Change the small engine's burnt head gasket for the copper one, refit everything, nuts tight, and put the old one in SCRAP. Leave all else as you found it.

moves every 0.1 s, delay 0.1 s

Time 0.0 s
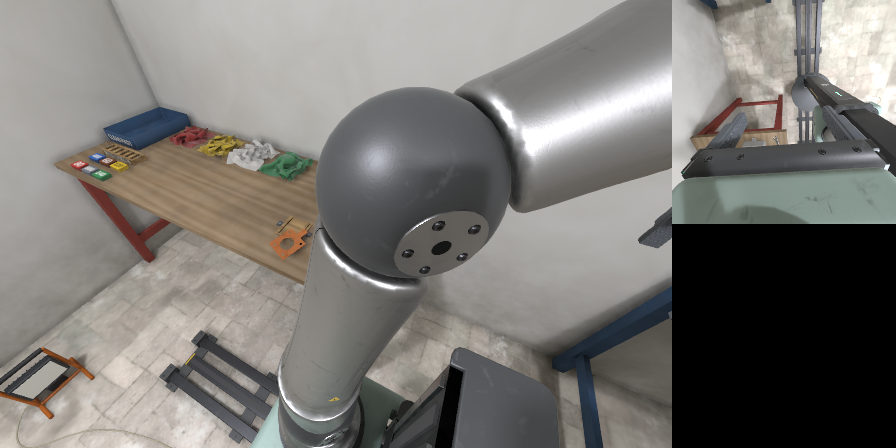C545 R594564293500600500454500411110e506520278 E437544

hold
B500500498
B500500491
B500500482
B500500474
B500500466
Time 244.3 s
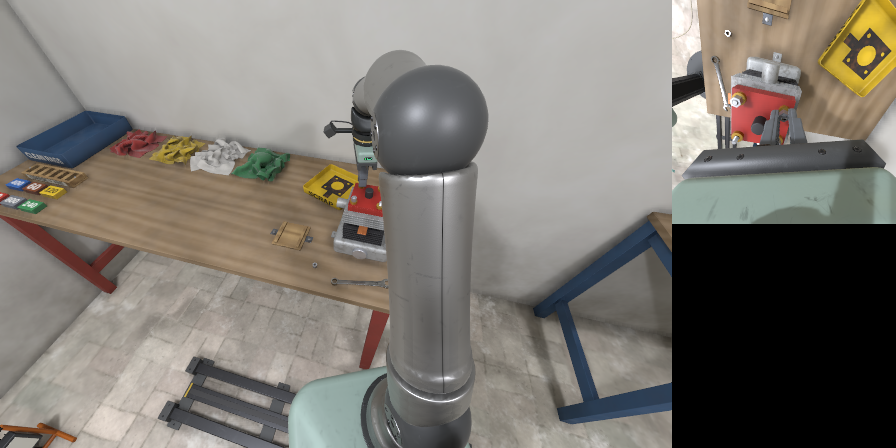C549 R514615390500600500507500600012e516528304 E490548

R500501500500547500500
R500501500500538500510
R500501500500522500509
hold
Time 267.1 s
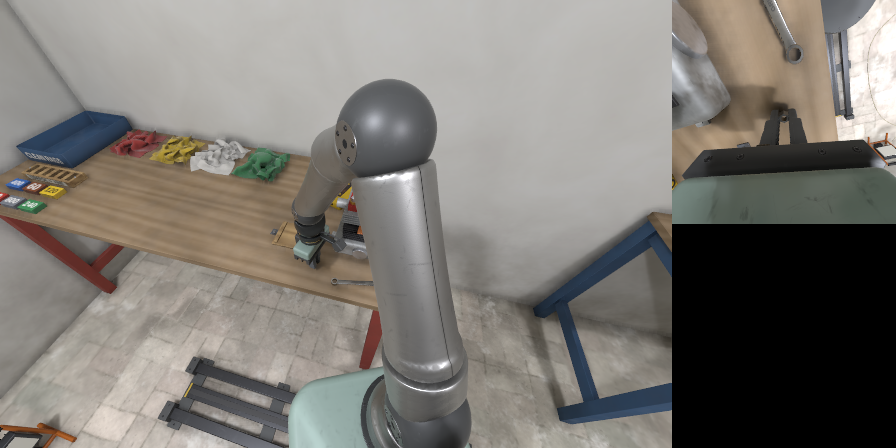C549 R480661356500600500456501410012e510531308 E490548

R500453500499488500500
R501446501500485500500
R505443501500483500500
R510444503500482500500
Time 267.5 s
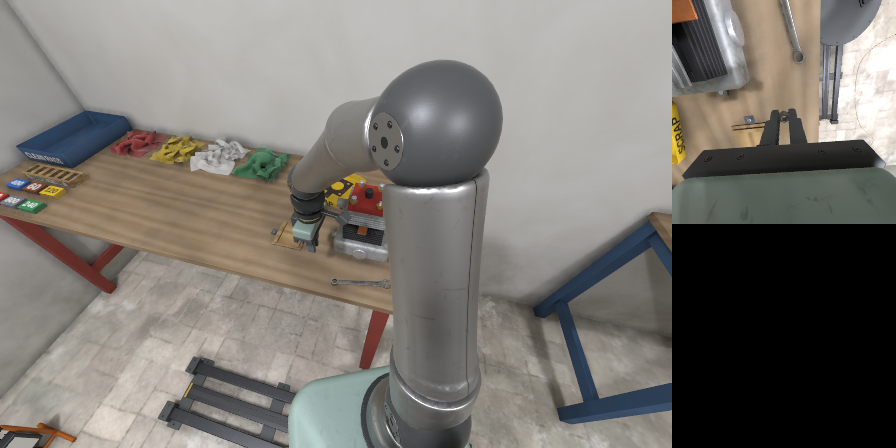C549 R481641357500600500473500404012e515525298 E490548

R520449507499476500500
R531455510499469500500
R540463513500464500500
R546470515500461500500
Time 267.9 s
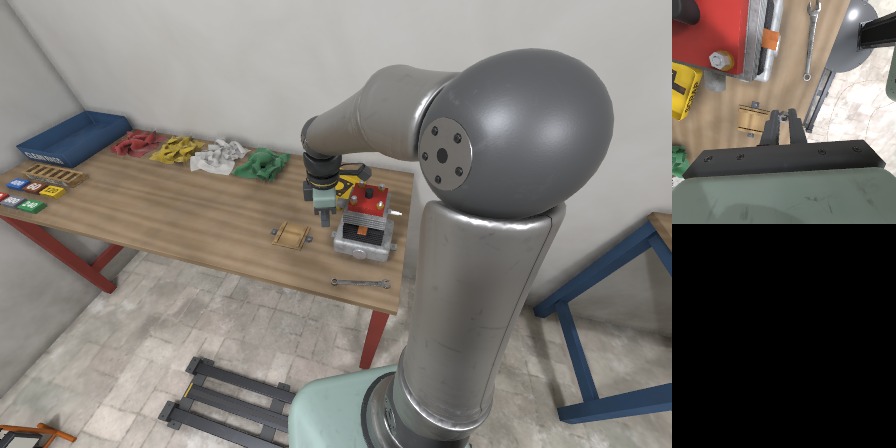C549 R494617361500600500522500402012e524520284 E490548

R550475516500461500500
R551477516500462500500
R549479515500462500500
R544484514500464500500
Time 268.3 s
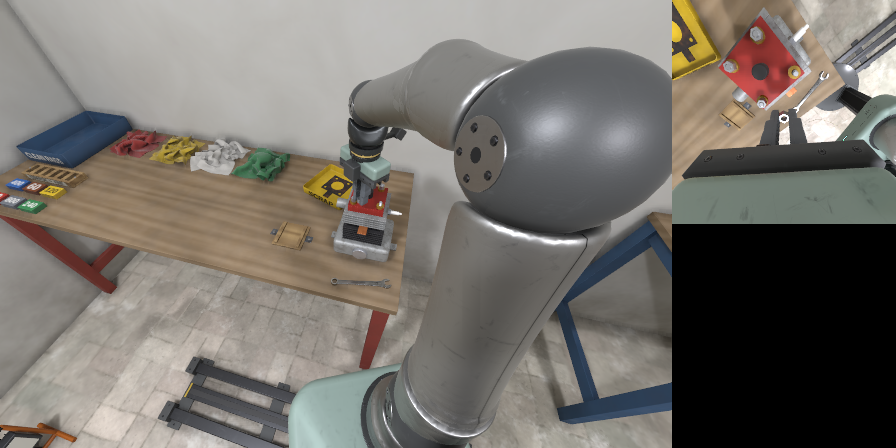C549 R516606368499600499572500431012e528519283 E490548

R530501510500474499500
R515517505500485499500
R505519502500492500500
R501513500
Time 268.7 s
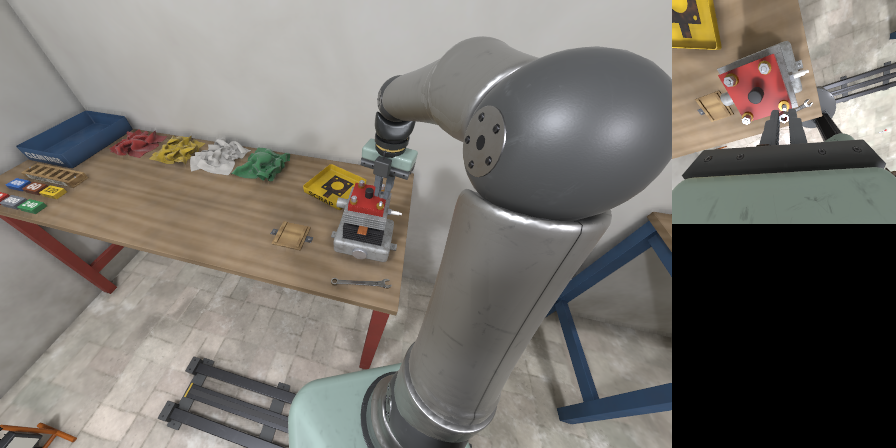C549 R525610370500600499589500454012e530520286 E490548

R499506499
R499502500
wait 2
R500501500
R499502500501500500500
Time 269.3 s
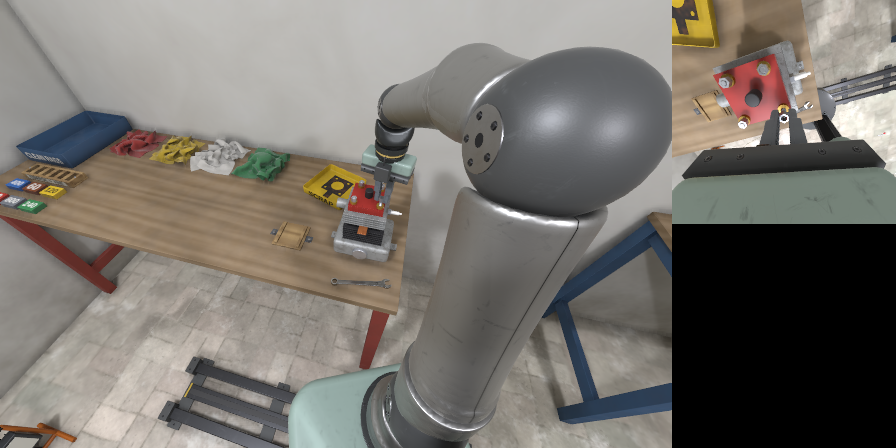C549 R525612370500600499589500454012e530520286 E490548

R499504500
R500505500
R500505500
R500504500
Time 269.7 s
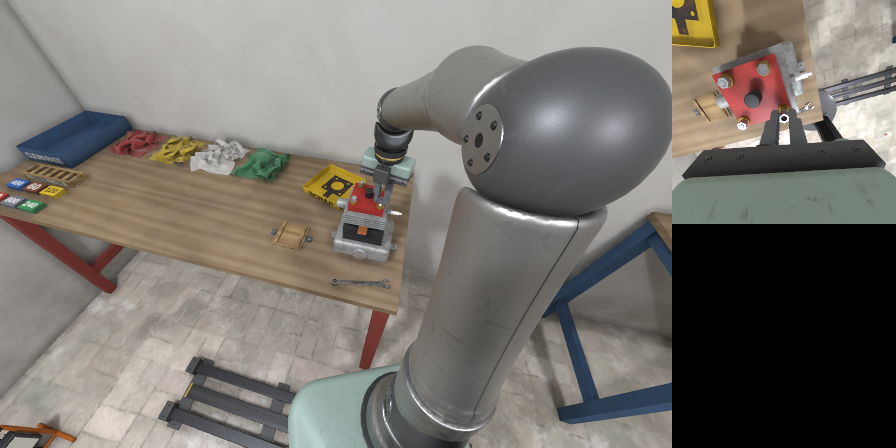C549 R525614370500600500589500454012e530521287 E490548

R500504500
R500505500
hold
R500500500
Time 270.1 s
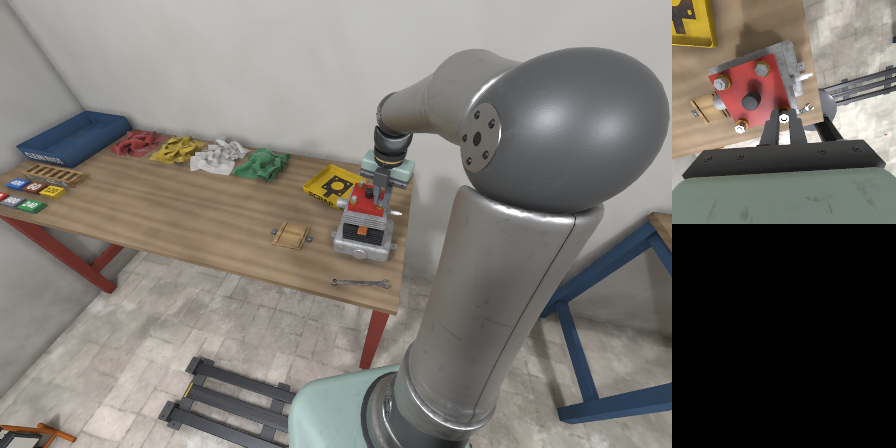C549 R525615370500600500589500454012e530521287 E490548

hold
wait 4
R500500500500514500500
R500501500500530500500
R500501500500542500500
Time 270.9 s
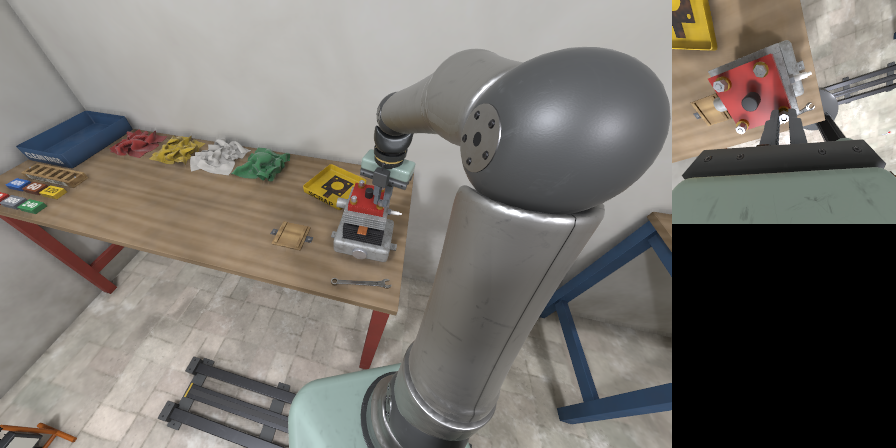C549 R525615370500600500581500441012e530521287 E490548

R500500500500549500500
R500500500500552500500
R500500500500553500500
R500500500500553500500
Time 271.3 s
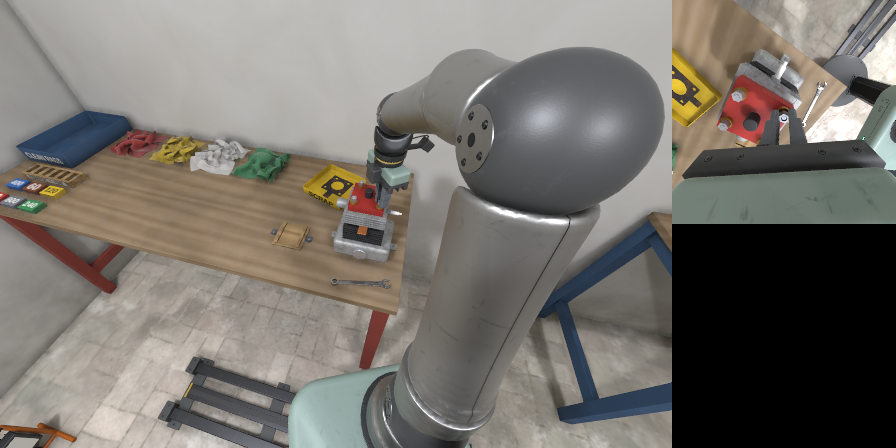C549 R525615370500600500518500402012e529521287 E490548

R500500500500553500500
R500501500500553500500
R499501500500553500500
R499501500500553500500
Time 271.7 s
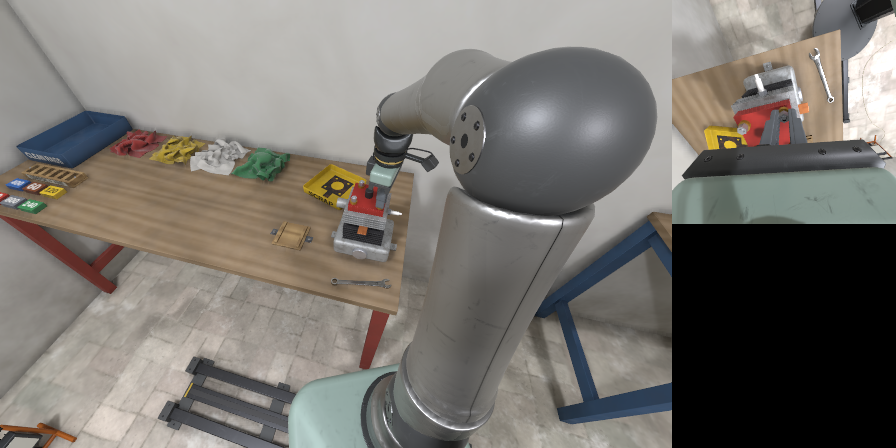C549 R525615370500600500441500419012e528520287 E490548

R499501500500553500500
R499501500500553500500
R499501500500553500500
R499501500501552500500
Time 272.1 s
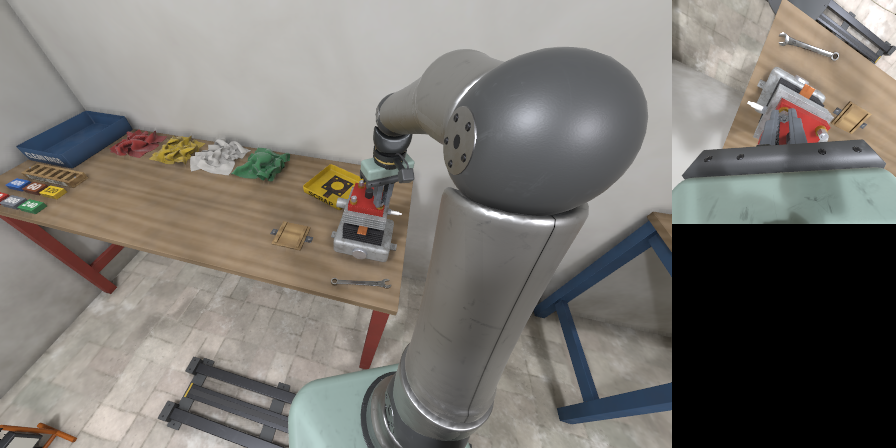C549 R525615370500600500401500488012e527521287 E490548

R499501501501552500500
R499501501500553501500
R499501501500553501500
R499501501500553500500
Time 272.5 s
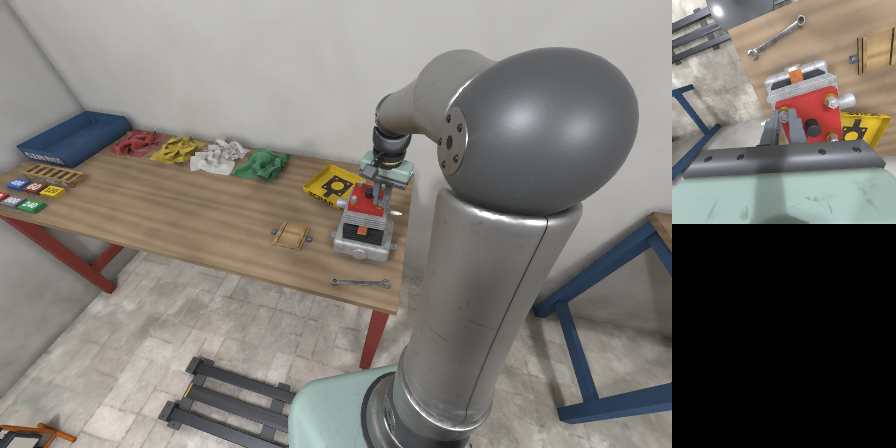C549 R524615370500600500423500564012e525521287 E490548

R499501501500553500500
R500501501501553500500
R500501501501553500500
R500501501501553500500
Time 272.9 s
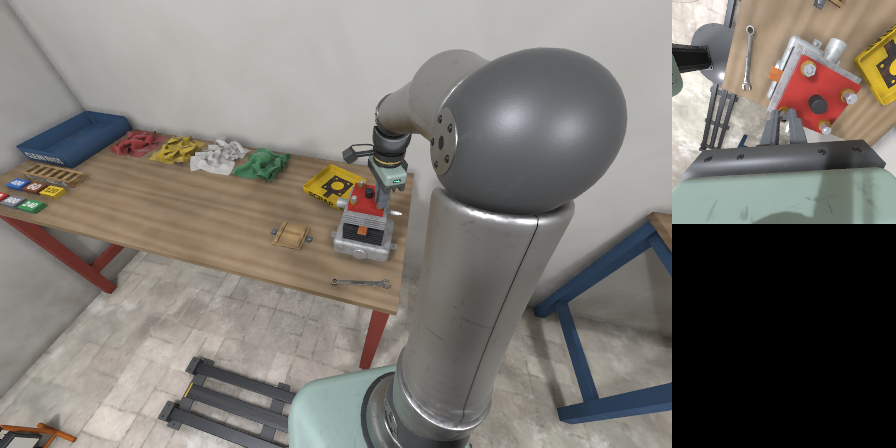C549 R524615370500600500484500599012e525521287 E490548

R500501501500552500500
R500501501500552500500
R500501501501552500500
R500501501501545500500
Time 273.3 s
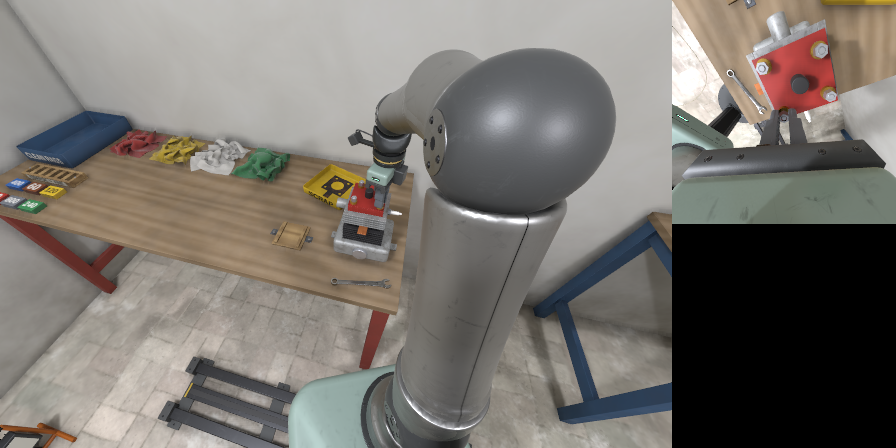C549 R525615370500600500568500573012e523521287 E490548

R500502501500535500510
R500501501500520500509
hold
R500500499501501500500
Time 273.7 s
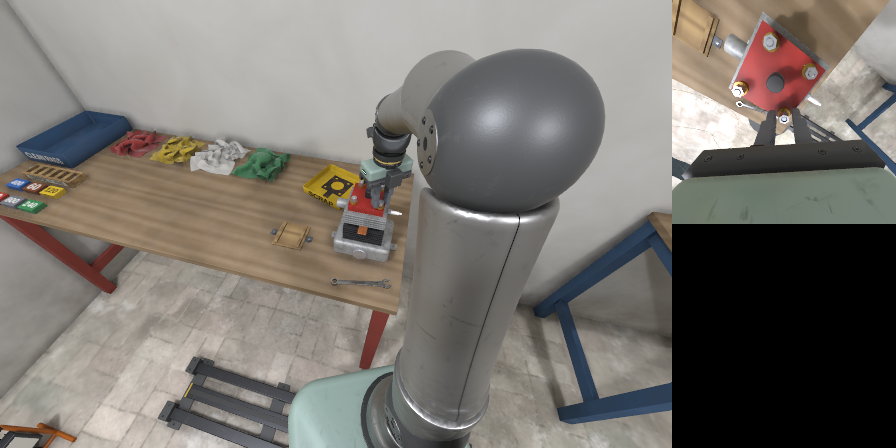C549 R524616370500600500592500538021e522521287 E490548

R500500500
hold
hold
hold
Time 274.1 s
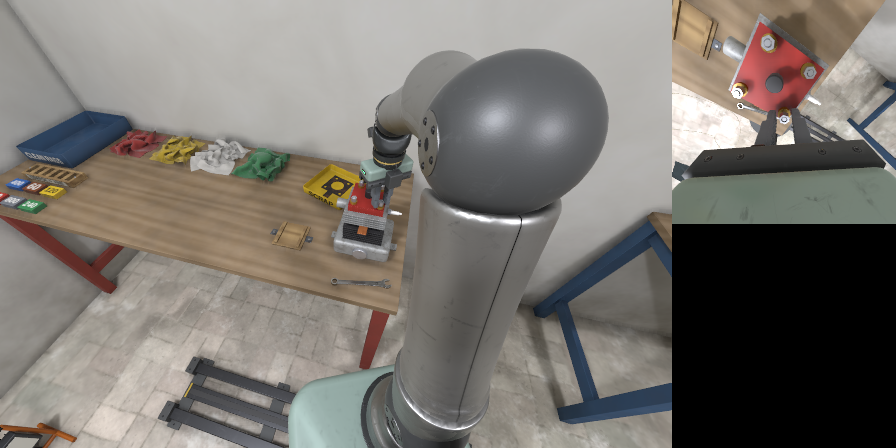C549 R524616370500600500593499537021e523521287 E490548

R500500500500485500500
R500500500500468500500
R500500499499456500500
R500500500499448500500
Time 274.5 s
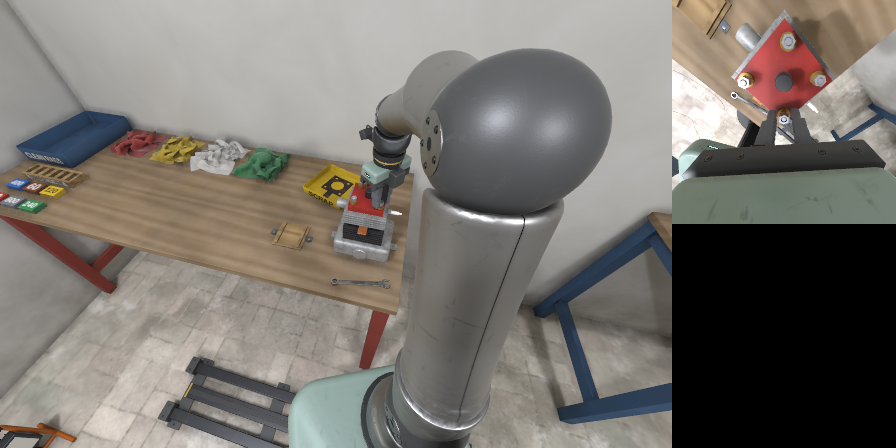C549 R524616370500600500576500565021e523521287 E490548

R500500500500445500500
R500500500500445500500
R501499500500445500500
R501500500500445500500
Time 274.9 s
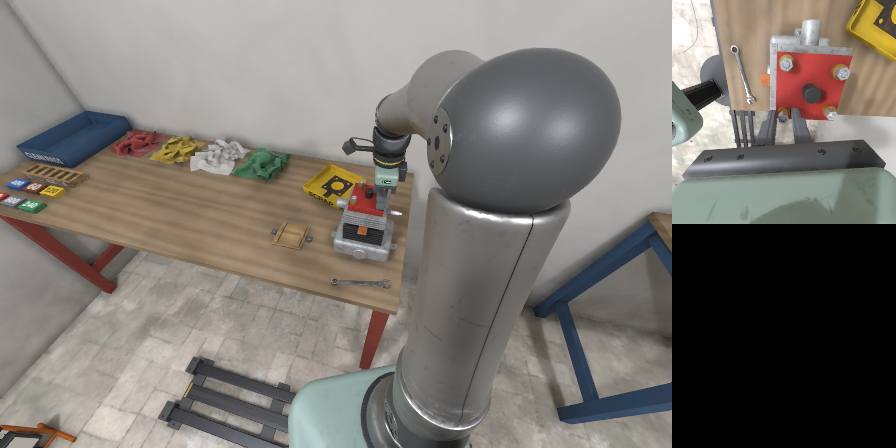C549 R525616370500600500492500600021e525521287 E490548

R500500499500445500500
R500500500500445500500
R500500500499445500500
R500500500499445500500
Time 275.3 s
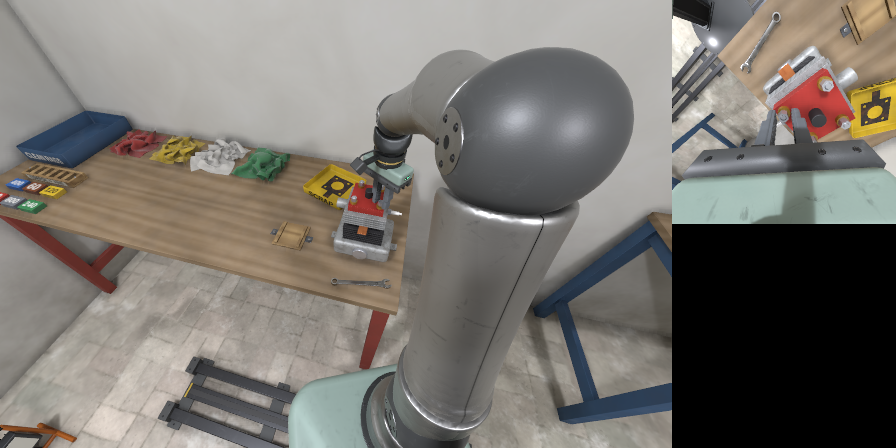C549 R525615370500600500420500559021e526521287 E490548

R500500500500445500500
R500499500500445500500
R500499500500444500500
R500500500500444500500
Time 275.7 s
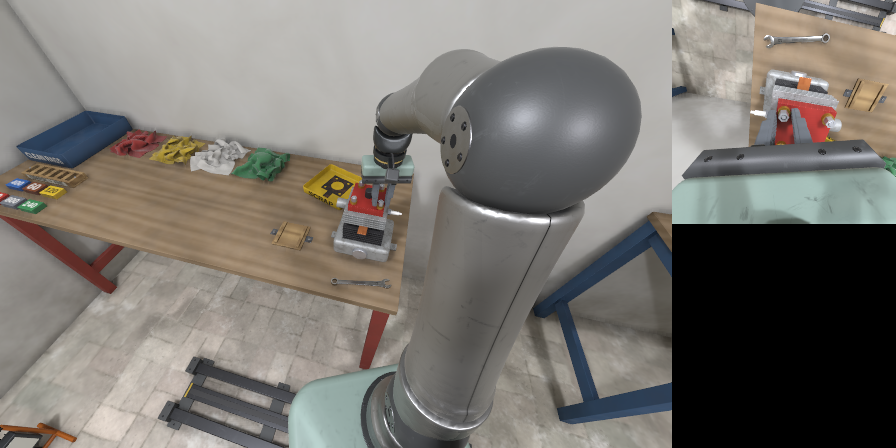C549 R525615370500600500402500478021e527521287 E490548

R500500499500445500500
R500500500500445500500
R500500500500445500500
R500500500500445500500
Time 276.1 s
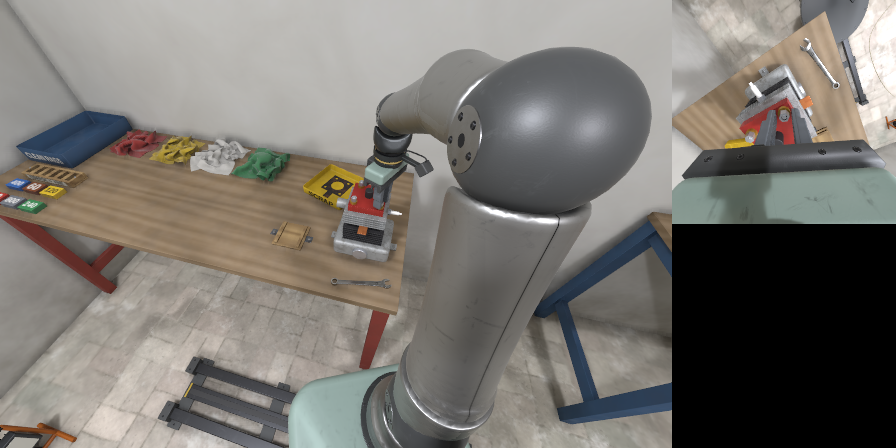C549 R525615370500600500452500412021e528521287 E490548

R500500499500445500500
R500500500500445500500
R500500500500445500500
R500500500500446500500
